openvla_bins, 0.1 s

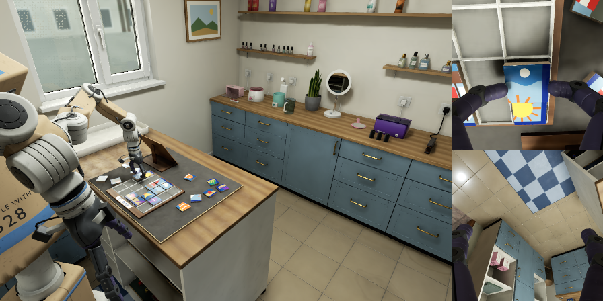R -196 210 512, 29 82 50, -20 -46 86, 126, tips 0 -74 146, 0 74 147. L -459 133 1427, 0 88 47, -75 -31 59, 42, tips 0 30 131, 0 -29 131. Base. Camera 1675, 0 -88 -47

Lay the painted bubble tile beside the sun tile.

128 128 128 128 128 128 255 128 128 128 128 128 128 127 129 129 128 128 128 56 128 127 128 128 128 128 128 128 128
